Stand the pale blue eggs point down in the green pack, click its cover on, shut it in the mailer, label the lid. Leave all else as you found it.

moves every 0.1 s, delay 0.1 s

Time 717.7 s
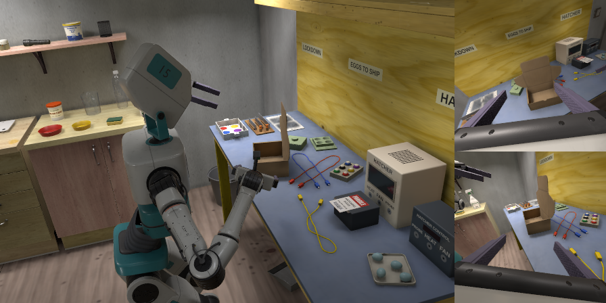C526 R509679570511538592592530476128e465682448 L475633665591542498492512401128e389662708

hold
R500498500 L500498500
R500493500e500493500 L500493500e500493500
R500487500e499486500 L500487500e503488500
R500481500e499480500 L500481500e503482500
R500476500e501477500 L500476500e497475500
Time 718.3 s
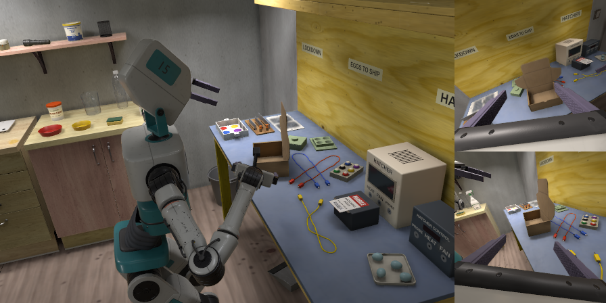C526 R509673570511538592592530476128e465676448 L475628665591542498492512401128e388656708

R500472500e503476501 L500472500e487467498
R500475500e502478500 L500475500e492472499
R500479500e500480500 L500479500e499479500
R500481500e499480500 L501480500e502482500
R500479500e500479500 L500479500e501479500
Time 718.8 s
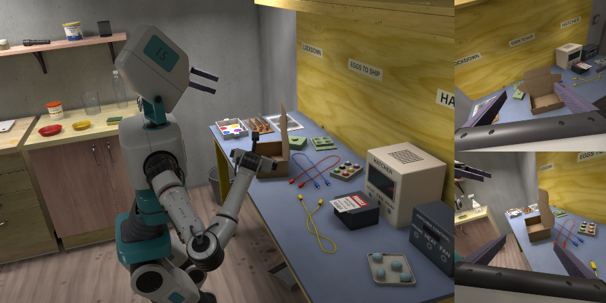C526 R509660569511538592592530476128e466666448 L475615665590543498492512401128e385644707

R500480500e500480500 L500479499e501480500
R500481500e500480500 L500480500e502481500
R500481500e500481500 L500481500e500481500
R500481500e500481500 L500481500e500481500
R500482500e500481500 L500482500e502483500
